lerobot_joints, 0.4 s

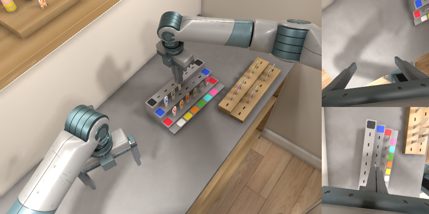R joints 66 6 -71 60 57 -94 -57, 716 -33 148, 2 -8 -100, -96 -29 0, 1. L joints 46 56 -52 125 70 -102 59, 471 315 213, 0 0 -100, 0 -100 0, 128. Torso joints 846. Base. Camera 123 288 952, 53 -21 -82, -47 -88 -8
{"right_j1.pos": 65.9, "right_j2.pos": 5.9, "right_j3.pos": -70.7, "right_j4.pos": 60.4, "right_j5.pos": 56.8, "right_j6.pos": -94.2, "right_j7.pos": -57.0, "right_grip.pos": 1, "left_j1.pos": 45.6, "left_j2.pos": 56.4, "left_j3.pos": -51.9, "left_j4.pos": 125.4, "left_j5.pos": 70.4, "left_j6.pos": -102.0, "left_j7.pos": 58.9, "left_grip.pos": 100, "t1.pos": 845.6, "forward.pos": 0.0, "left.pos": 0.0, "turn_left.pos": 0.0}

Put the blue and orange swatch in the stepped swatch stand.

{"right_j1.pos": 63.6, "right_j2.pos": 5.6, "right_j3.pos": -70.6, "right_j4.pos": 57.6, "right_j5.pos": 56.2, "right_j6.pos": -90.5, "right_j7.pos": -59.0, "right_grip.pos": 0, "left_j1.pos": 45.6, "left_j2.pos": 56.4, "left_j3.pos": -51.9, "left_j4.pos": 125.4, "left_j5.pos": 70.4, "left_j6.pos": -102.0, "left_j7.pos": 58.9, "left_grip.pos": 100, "t1.pos": 845.6, "forward.pos": 0.0, "left.pos": 0.1, "turn_left.pos": 0.0}
